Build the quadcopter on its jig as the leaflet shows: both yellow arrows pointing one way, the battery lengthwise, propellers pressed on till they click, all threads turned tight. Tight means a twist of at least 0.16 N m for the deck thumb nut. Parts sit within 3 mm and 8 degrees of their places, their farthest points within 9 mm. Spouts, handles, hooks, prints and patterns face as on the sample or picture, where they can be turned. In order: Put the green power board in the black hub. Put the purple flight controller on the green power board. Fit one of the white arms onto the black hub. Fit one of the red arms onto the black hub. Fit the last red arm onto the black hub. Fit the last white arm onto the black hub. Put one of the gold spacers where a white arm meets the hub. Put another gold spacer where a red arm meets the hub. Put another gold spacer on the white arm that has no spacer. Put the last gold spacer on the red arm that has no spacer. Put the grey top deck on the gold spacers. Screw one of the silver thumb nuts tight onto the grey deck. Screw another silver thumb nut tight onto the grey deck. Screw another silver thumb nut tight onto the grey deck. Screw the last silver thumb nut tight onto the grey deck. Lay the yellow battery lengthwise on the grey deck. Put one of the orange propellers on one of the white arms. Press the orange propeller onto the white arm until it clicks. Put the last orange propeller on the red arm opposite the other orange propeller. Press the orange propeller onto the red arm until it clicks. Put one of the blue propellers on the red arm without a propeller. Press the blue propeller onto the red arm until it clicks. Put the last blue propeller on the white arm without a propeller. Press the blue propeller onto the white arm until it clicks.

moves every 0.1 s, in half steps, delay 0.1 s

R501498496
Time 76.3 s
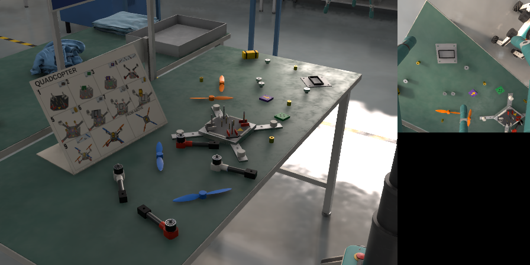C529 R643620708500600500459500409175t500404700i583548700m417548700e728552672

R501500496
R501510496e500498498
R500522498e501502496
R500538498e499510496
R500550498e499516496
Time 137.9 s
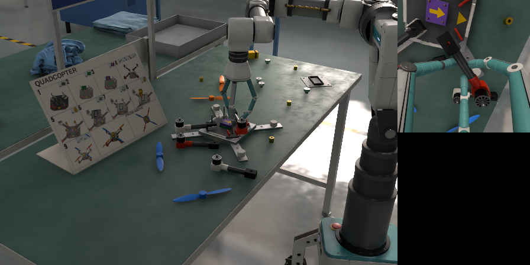C529 R528678590500600500564500423023t500481699i513508697m483511700e556605677

hold
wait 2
R504498499500500502500
R504500499499500506500
R504508499
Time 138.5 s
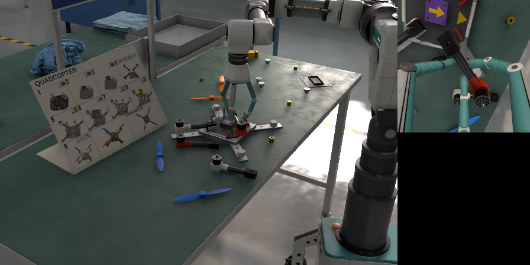C529 R527679590500600500564500423023t500481699i513508697m483511700e556606678

R504514499499498506500
R502518498
R502518498
R502514498
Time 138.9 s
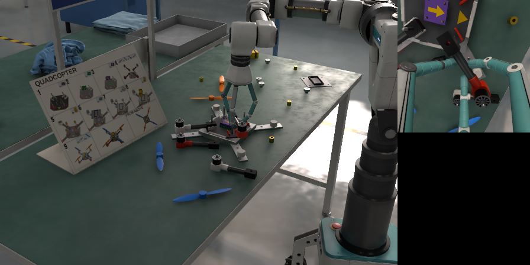C529 R528681590497600499565501424023t500481699i513508697m483511700e556607679

hold
hold
hold
hold
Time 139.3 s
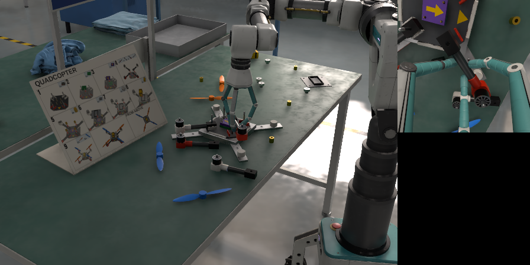C529 R528683590497600499565501424023t500481699i513508697m483511700e556608679

R500500498
R500504498
R502514498
R503524496
R502530498
R502534498
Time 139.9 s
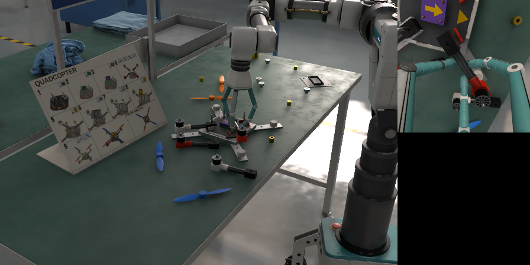C529 R528685590496600499565501424023t500481699i513508697m483511700e556609679

R502536498
R502534498
R503530496
R500524498
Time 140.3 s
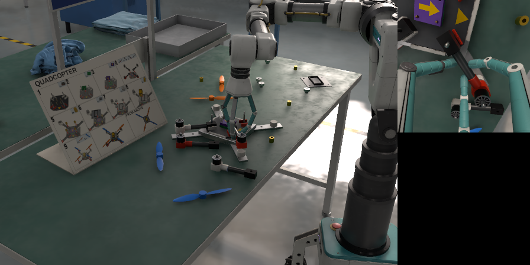C529 R528691590497600499565501424023t500481699i513508697m483511700e557613679

R500516498
R500508498
hold
hold
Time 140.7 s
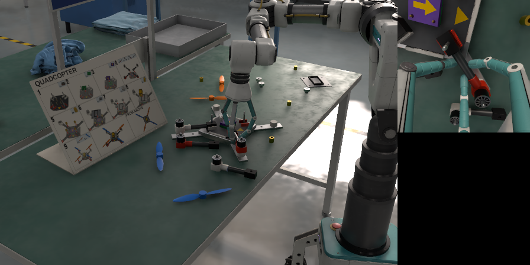C529 R528694590497600499565501424023t500481699i513508697m483511700e557615679

hold
Rt500499500i496497499m500499500
Rt500499500i500500501m500500501
Ri501501500m499501500
Rt500499500i501501500m499502500
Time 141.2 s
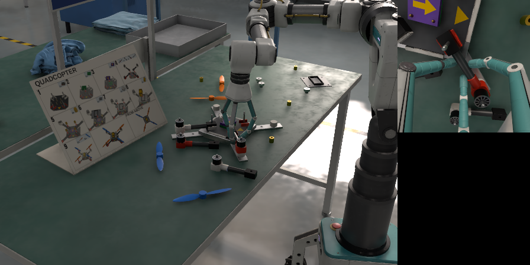C529 R528694590497600499565501424025t500480700i514508698m482510700e557615679

Rt500498500i502501499m498502499
Rt500497500i502501500m497502500
Rt500497500i503502500m497502500
Rt500497500i503502501
